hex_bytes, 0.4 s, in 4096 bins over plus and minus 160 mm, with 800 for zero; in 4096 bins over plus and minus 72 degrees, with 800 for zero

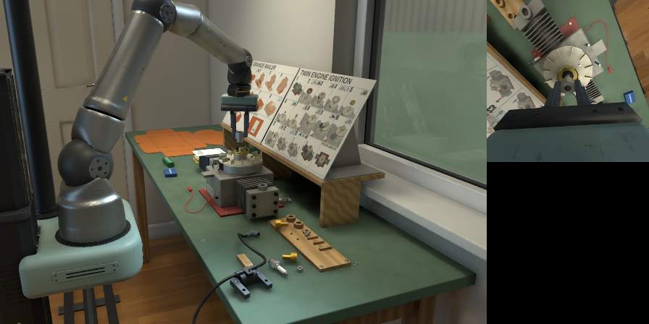R -12 315 1362, 0 100 -1, -99 0 15, 26. Base. Camera 539, 0 29 96, 100 0 0

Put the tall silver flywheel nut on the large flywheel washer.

7E680D880800800800DE9800800800
